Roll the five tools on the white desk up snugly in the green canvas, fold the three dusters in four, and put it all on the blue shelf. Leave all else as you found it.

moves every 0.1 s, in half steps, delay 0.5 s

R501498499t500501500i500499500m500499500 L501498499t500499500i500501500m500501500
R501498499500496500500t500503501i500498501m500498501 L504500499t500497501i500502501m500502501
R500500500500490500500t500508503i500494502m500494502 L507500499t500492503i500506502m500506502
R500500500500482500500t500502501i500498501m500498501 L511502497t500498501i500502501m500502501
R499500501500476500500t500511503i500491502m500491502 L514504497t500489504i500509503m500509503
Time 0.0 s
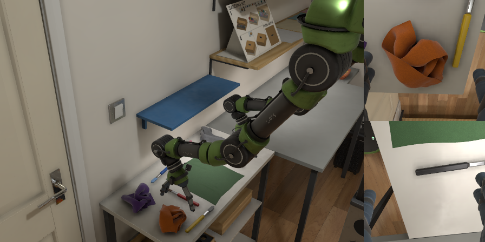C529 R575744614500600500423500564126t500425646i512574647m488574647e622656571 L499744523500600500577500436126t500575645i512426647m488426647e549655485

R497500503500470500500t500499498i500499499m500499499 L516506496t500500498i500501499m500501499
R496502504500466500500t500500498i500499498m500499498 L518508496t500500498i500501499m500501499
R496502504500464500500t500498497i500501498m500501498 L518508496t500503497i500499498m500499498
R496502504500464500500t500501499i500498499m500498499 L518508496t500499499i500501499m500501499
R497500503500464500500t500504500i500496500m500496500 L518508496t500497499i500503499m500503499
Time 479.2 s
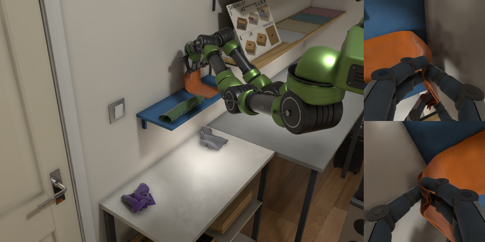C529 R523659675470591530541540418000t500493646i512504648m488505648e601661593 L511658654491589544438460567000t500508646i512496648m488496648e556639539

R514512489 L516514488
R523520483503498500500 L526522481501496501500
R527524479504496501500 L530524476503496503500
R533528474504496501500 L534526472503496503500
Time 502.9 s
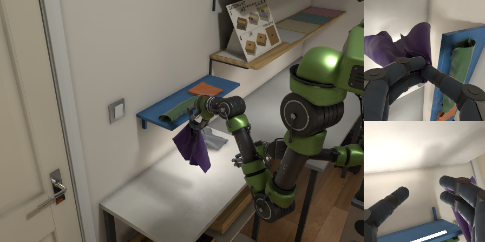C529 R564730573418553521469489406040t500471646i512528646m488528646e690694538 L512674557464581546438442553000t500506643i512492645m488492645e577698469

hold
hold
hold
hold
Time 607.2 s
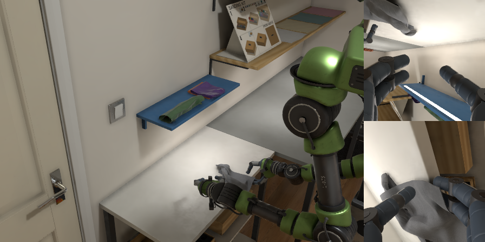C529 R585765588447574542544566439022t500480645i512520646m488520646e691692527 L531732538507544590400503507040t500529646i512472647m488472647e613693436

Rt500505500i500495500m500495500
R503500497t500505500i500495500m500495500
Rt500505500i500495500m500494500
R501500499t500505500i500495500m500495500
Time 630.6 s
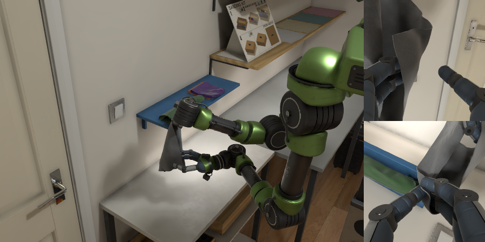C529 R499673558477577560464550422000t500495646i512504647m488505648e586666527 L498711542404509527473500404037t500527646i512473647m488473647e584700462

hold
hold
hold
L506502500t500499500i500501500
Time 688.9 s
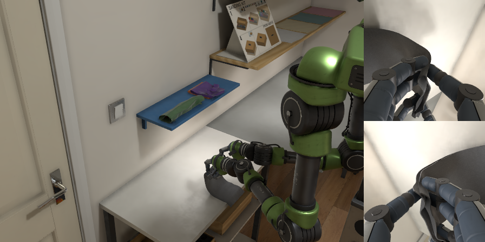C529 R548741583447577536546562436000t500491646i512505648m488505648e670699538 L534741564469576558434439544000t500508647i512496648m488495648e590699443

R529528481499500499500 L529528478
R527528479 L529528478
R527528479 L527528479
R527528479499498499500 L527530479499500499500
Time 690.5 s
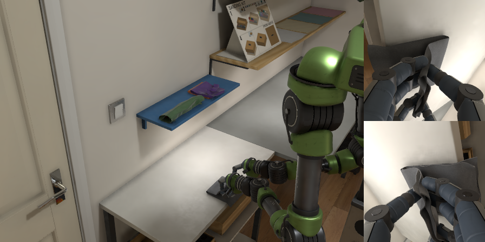C529 R564758571449579533548559435000t500491646i512505648m488505648e682696541 L550758552471578556433442546000t500508647i512496648m488495648e589697432

hold
hold
hold
R501500499
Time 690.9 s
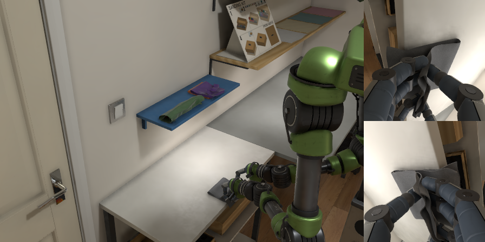C529 R567762568450580532549557434000t500491646i512505648m488505648e684696542 L553762550473579555432444547000t500508647i512496648m488495648e588696431

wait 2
R504500496 L504500496
R510502493 L509502492
R513502490 L513504490
R514504489 L514504489i500512494
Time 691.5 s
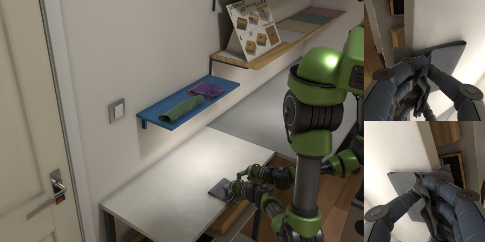C529 R568763568450581532549557434000t500491646i512505648m488505648e684696542 L554763549473579555432444548000t500508647i512496648m488495648e588696431

R513500490t500510495i500493496m500492496 L513500490t500490495i500507495m500506496
R511496492t500504498i500498498m500498498 L511496492t500495497i500502497m500502498
R510492493t500493499i500509499m500509499 L510492493t500507499i500490499m500491499
R510492493t500499499i500503499m500503498 L510492493t500501499i500497499m500498499
R510492493t500490500i500512500m500512499 L510492493t500510499i500488499m500490499
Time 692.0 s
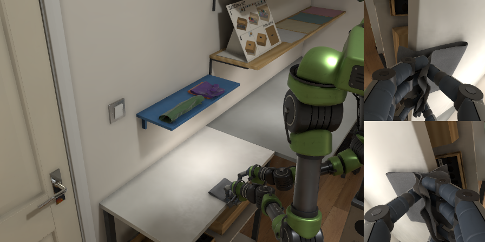C529 R569763567450581532549557434000t500491646i512505648m488505648e685695543 L555763548473579555432444548000t500508647i512496648m488495648e587696430

R510492493t500497500i500504500m500504500 L507492493t500503500i500496500m500496500
R510490493t500489500i500511500m500511500 L507492493t500511500i500489500m500489500
R507490493t500491500i500509500m500509500 L507492493t500510500i500490500m500490500
R506494494 Lt500509500
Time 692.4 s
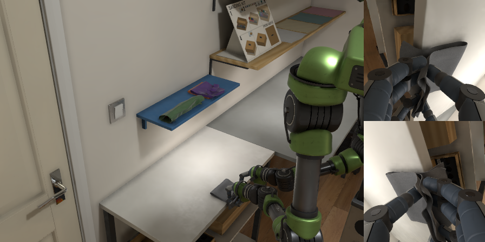C529 R571763565450581532549557434004t500488645i512510647m488510647e687695544 L557763547473579555432444548003t500511645i512491647m488491647e586696428

R504496496i500504500 L506496497m500495500
R509498494 L509498494
R513498490 L514498489
R520498483 L520498483
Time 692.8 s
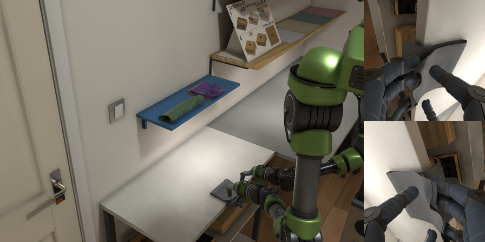C529 R572761564450581532549557434022t500480646i512519647m488518646e688694544 L558761546473579555432444548021t500519645i512482647m488482646e586695427

R523498481 L524496482
R520498483 L521496485
L513498490
hold
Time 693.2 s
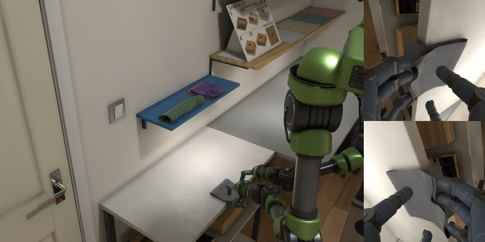C529 R573761564450581532549557434030t500476646i512523647m488523646e689694545 L559761545473579555432444548030t500524645i512477646m488477646e585695426

hold
hold
hold
hold
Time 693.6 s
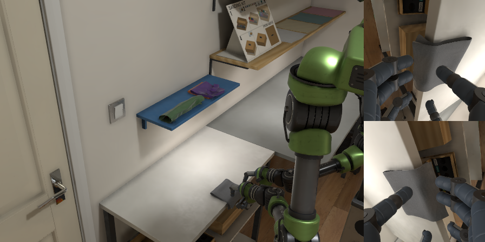C529 R576761561450581532549557434030t500476646i512523647m488523646e691693548 L562761543473579555432444548030t500524645i512477646m488477646e583694424

hold
L503500500
hold
hold
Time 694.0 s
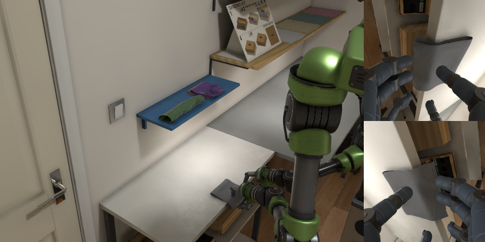C529 R577761561450581532549557434030t500476646i512523647m488523646e691693548 L563761543473579555432444548030t500524645i512477646m488477646e583694424

L500500500
hold
hold
hold
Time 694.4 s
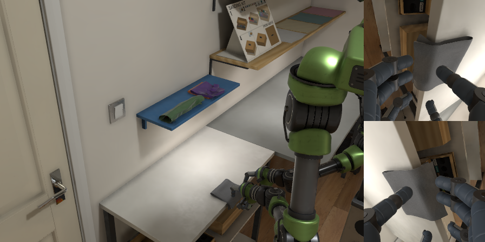C529 R577761561450581532549557434030t500476646i512523647m488523646e691693548 L563761543473579555432444548030t500524645i512477646m488477646e583694424

hold
hold
hold
R501480507497502500500t500499500i500502500m500502500 L500502500t500501500i500499500m500498500
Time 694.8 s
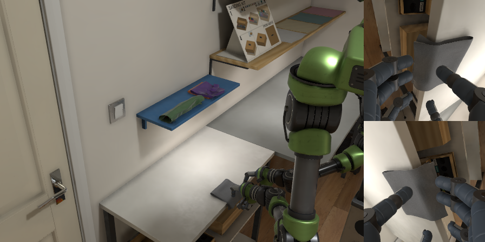C529 R577761561450581532549557434030t500476646i512523647m488523646e691693548 L563761543473579555432444548030t500524645i512477646m488477646e583694424

R503460514496506501500t500496500i500504500m500504500 Lt500504500i500496500m500495500
R502438525494510503500i500504500 L499504501501498501500
R502426534493514504500i500504500m500503500 L500506503503498503500t500504500i500496500m500496500
R501416544490520507500t500497500i500503500m500503500 L500508503504498504500t500504500i500496500m500496500
R498410552487524510500t500497500i500504500m500504500 L500508503t500504500i500496500m500496500
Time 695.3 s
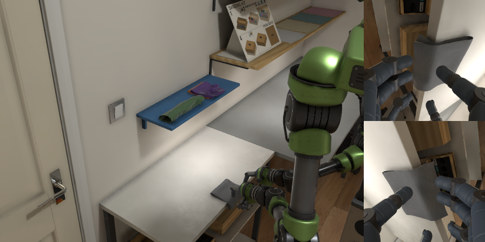C529 R577761561450581532549557434030t500476646i512523647m488523646e691693548 L563761543473579555432444548030t500524645i512477646m488477646e583694424

R495408561484528512500t500497500m500503500 L497508503503498503500t500505500i500495500m500495500
R492406566483532514500t500497500i500503500m500503500 L497508503503498503500i500496500
R490406573481534515500 L497508503503498503500t500505500i500495500m500495500
R487406576483534517500t500497500i500503500m500503500 L499508504504498504500i500496500
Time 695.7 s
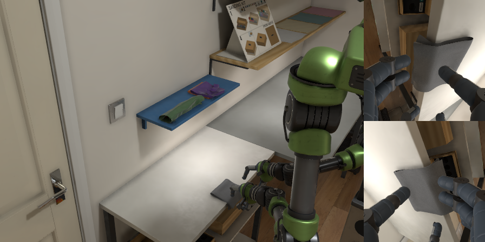C529 R577752565451581532545555430038t500472646i512527647m488527646e694692545 L562762543472579555432443547039t500528645i512473646m488473646e582695425

R487408579483534517500 L499508504t500506500i500494500m500494500
R487408579483534517500t500497500i500503500m500503500 L497508506504498504500t500504500i500496500m500496500
R487406579481534515500 L496510504t500506500i500494500m500494500
R486406578481534515500t500498500i500502500m500502500 L496510504503498503500t500504500i500496500m500496500
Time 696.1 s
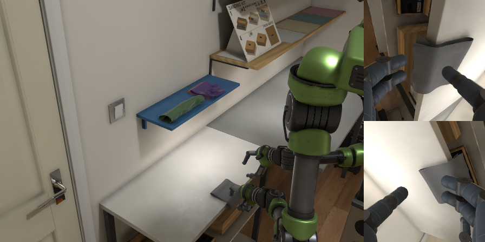C529 R576738574451581532530551419044t500469646i512530647m488530647e694692538 L562763544470577556433441545048t500533645i512468647m488468646e582695427

R486406578481536515500 L497512503503498503500t500506500i500494500m500494500
R486406578481536515500t500498500i500502500m500502500 L499512504504498504500t500503500i500496500m500496500
R485406579480536514500 L497512506t500506500i500494500m500494500
R485406579480536514500t500498500i500502500m500502500 L497512506504498504500t500503500i500496500m500496500
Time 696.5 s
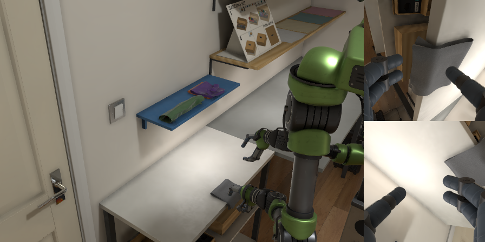C529 R574723587450580533510544411050t500466646i512533647m488533647e686695533 L562764545468575557434439543059t500539645i512463646m488463646e582696428

R485408579480536514500 L497512506t500506500i500494500m500494500
R483408578481536515500t500498500i500502500m500502500 L497512506503498503500t500503500i500496500m500496500
R482408576480536514500t500499500 L499512504504498504500t500506500i500494500m500494500
R479406576480534511500 L499512504t500504500i500496500m500497500
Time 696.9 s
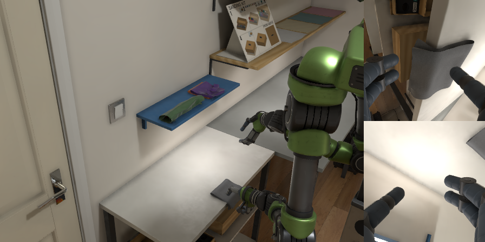C529 R571709599449579534490534407053t500464646i512535647m488535646e672698534 L561766545466574558434437542070t500544645i512458647m488457646e582696430

R475408577479532507500 L499514504t500504500i500496500m500496500
R469408577479532504500 L500514503
R463412577477532502500 L499516501t500502500i500498500
R459418576479530501500 L500514500
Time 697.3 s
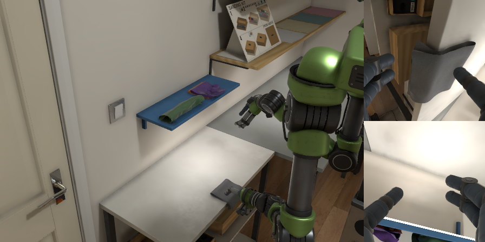C529 R568695611450579535470522407056t500462646i512536647m488536646e653700542 L560768546464572559435435540080t500549645i512452647m488452647e582697432

R451428576479526498500 L500514500
R442438575482520495500 L500510500
R434452572485512493500 L501508499
R431466567489506491500
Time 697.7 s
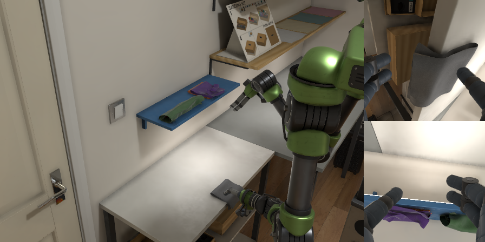C529 R564681624453581535453510412057t500462646i512537647m488537646e632695557 L560770547463571560436434539088t500553646i512448647m488448647e583697434

R433478560492502491500
R441486549493502493500
R458492532
hold
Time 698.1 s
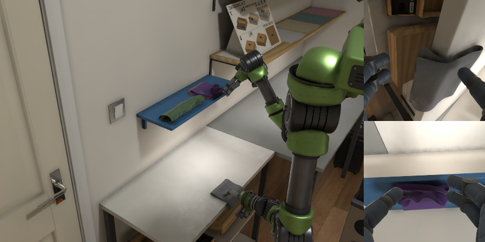C529 R556670636458585531442501419057t500462646i512537647m488537646e615684571 L560773547463571560436434539090t500554646i512447647m488448647e583697435

hold
hold
hold
hold
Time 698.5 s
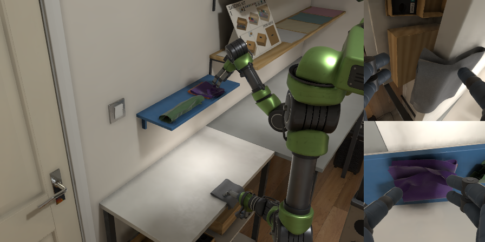C529 R545667645463589527440500420057t500462646i512537647m488537646e606675578 L560773547463571560436434539090t500554646i512447647m488448647e583697436

R494500506t500499500i500501500m500501500
R486502511497500500500t500497500i500503500m500503500
R478504518493500501500
R471506522490500501500t500496500i500504500m500504500
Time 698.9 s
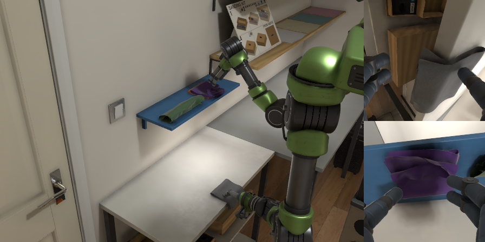C529 R544667646464589527440500420057t500462646i512537647m488537646e605675579 L560773547463571560436434539090t500554646i512447647m488448647e583697435

R468508525487500501500t500497500
R467510526489500500500t500497500i500503500m500503500
R467514526490498501500
R467516526
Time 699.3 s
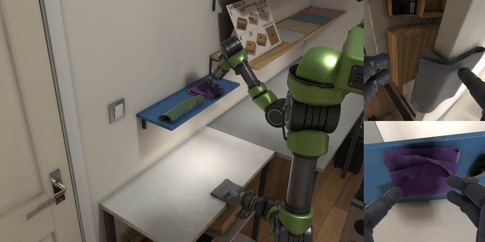C529 R542667647464589526440499420060t500461646i512538647m488538646e604673580 L560773547463571560436434539090t500554646i512447647m488448647e583697435

R468520525496500501500
R471524522
R476526518
R481528512
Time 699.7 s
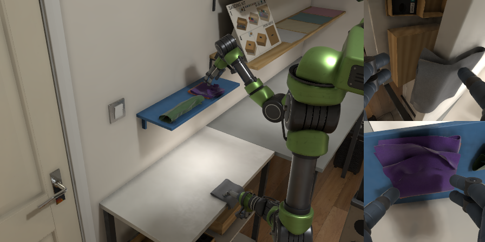C529 R537669651464591521440494420067t500457646i512541647m488541646e601668584 L560773547463571560436434539090t500554646i512447647m488448647e583697436

R486528508
R493528504
R503520497
R511514492
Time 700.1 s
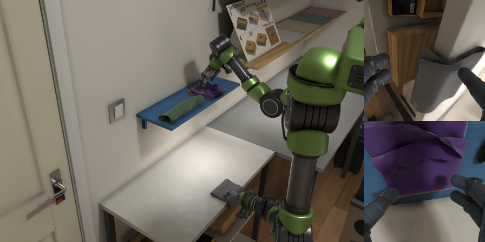C529 R532672655463591518440492420068t500457646i512542647m488542646e599665586 L560773547463571560436434539090t500554646i512447647m488448647e583697435

R519508485
R524504482
R529502478
R530502476
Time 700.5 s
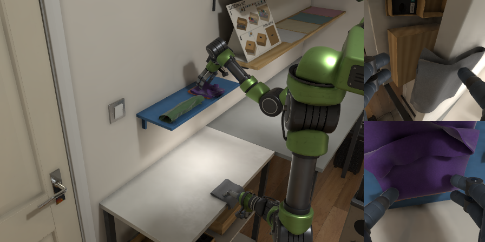C529 R529677657463591518440492420068t500457646i512542647m488542646e599666585 L560773547463571560436434539090t500554646i512447647m488448647e583697435

R532500475
R532500475
R532498475
R532498475
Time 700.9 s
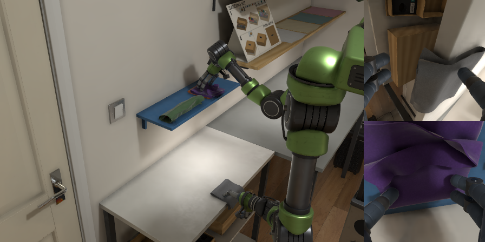C529 R532679655463591518440492420068t500457646i512542647m488542646e602669584 L560773547463571560436434539090t500554646i512447647m488448647e583697435

R532498475
R532498475
R532498475
R532496475
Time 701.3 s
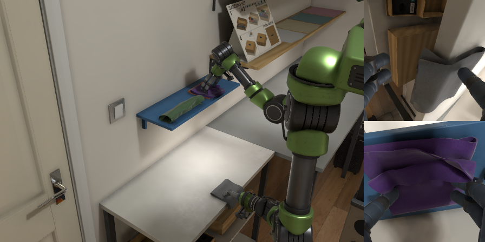C529 R537679652463591518440492420068t500457646i512542647m488542646e605673581 L560773547463571560436434539090t500554646i512447647m488448647e583697435

R532496475
R533494476
R533494476
R531492478
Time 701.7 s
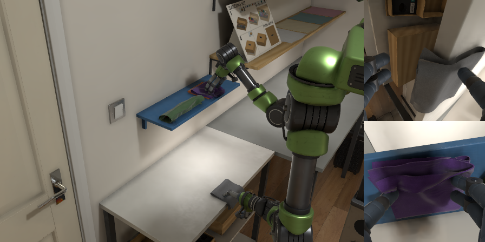C529 R541679648463591518440492420068t500457646i512542647m488542646e607676579 L560773547463571560436434539090t500554646i512447647m488448647e583697435

R530490476
R530488476
R530486476
R530484476
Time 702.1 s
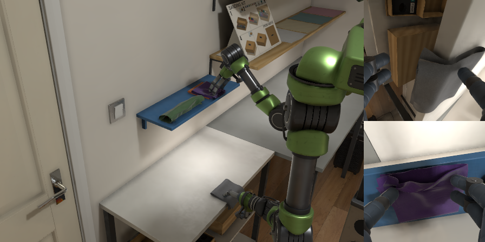C529 R546678644463591518440492420068t500457646i512542647m488542646e610679577 L560773547463571560436434539090t500554646i512447647m488448647e583697435

R530484476
R529484478
R526484478
R524484479
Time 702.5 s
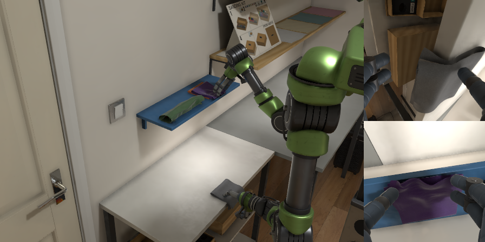C529 R551677641463591519440492420068t500457646i512542647m488542646e612681576 L560773547463571560436434539090t500554646i512447647m488448647e583697436

R523486481
R520486483
R514490489
hold
